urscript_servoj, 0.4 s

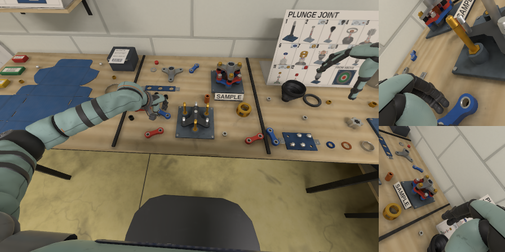R joints 66 109 -49 122 116 -61 34, 446 -342 278, 0 0 -100, 94 34 0, 81, tips 13 -10 103, 18 89 104, 3 90 105. L joints 47 50 -49 105 61 -69 52, 520 150 23, 0 0 -100, -88 47 0, 27, tips 12 -19 104, 17 -59 105, 4 -59 105. Torso joints 234. Base. Camera 137 4 543, 52 4 -86, 6 -100 -1
servoj([1.1575, 1.9037, -0.8595, 2.1220, 2.0287, -1.0694, 0.5865]) # right
rq_move(0) # right
set_thumb([0.013, -0.010, 0.103]) # right
set_index([0.018, 0.089, 0.104]) # right
set_middle([0.003, 0.090, 0.105]) # right
servoj([0.8148, 0.8747, -0.8570, 1.8348, 1.0691, -1.2045, 0.8990]) # left
rq_move(170) # left
set_thumb([0.012, -0.019, 0.104]) # left
set_index([0.017, -0.059, 0.105]) # left
set_middle([0.004, -0.059, 0.105]) # left
set_torso([0.234])
set_base([0.000, 0.000, 0.0000])

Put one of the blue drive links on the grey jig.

servoj([0.8027, 0.8606, -0.8633, 1.8173, 1.0443, -1.1849, 0.8890]) # left
rq_move(169) # left
set_base([0.000, 0.000, 0.0004])
